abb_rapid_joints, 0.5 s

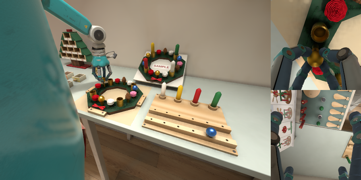R joints 101 56 -73 75 -74 104 133, 520 -255 407, 0 0 -100, 0 100 0, 126, tips 0 -73 123, 72 0 123, 0 72 123, -72 0 123. L joints 7 97 -43 92 -84 53 -35, 287 631 52, 0 1 -100, 83 -56 -1, 20, tips 0 16 123, 18 0 122, 0 -17 123, -16 0 123. Torso joints 555. Base. Head 57 31. Camera 126 75 315, 47 72 -51, 83 -55 0
T_ROB_R: MoveAbsJ [100.8,55.6,-72.5,74.6,-74.1,104.1,132.7], vmax, fine, tool0;
T_ROB_R: g_MoveTo 126.1;
T_ROB_R: Set_thumb [0.0,-72.6,123.2];
T_ROB_R: Set_index [72.4,0.0,123.3];
T_ROB_R: Set_middle [0.0,72.4,123.3];
T_ROB_R: Set_ring [-72.4,0.0,123.3];
T_ROB_L: MoveAbsJ [6.7,96.8,-42.8,91.8,-83.5,53.4,-35.3], vmax, fine, tool0;
T_ROB_L: g_MoveTo 20.2;
T_ROB_L: Set_thumb [0.0,16.2,122.9];
T_ROB_L: Set_index [17.8,0.0,122.4];
T_ROB_L: Set_middle [0.0,-17.4,122.7];
T_ROB_L: Set_ring [-15.9,0.0,123.1];
Set_torso [554.9];
Set_base [0.0,0.0,0.0];
Set_head [56.6,30.9];

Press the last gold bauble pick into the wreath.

T_ROB_R: Set_thumb [0.0,-72.5,123.2];
T_ROB_R: Set_index [72.3,0.0,123.3];
T_ROB_R: Set_middle [0.0,72.3,123.3];
T_ROB_L: MoveAbsJ [6.9,95.5,-43.1,90.9,-84.3,53.3,-35.4], vmax, fine, tool0;
T_ROB_L: g_MoveTo 5.5;
T_ROB_L: Set_thumb [0.0,4.3,116.9];
T_ROB_L: Set_index [0.9,0.0,113.8];
T_ROB_L: Set_middle [0.0,0.7,113.1];
T_ROB_L: Set_ring [2.3,0.0,113.5];
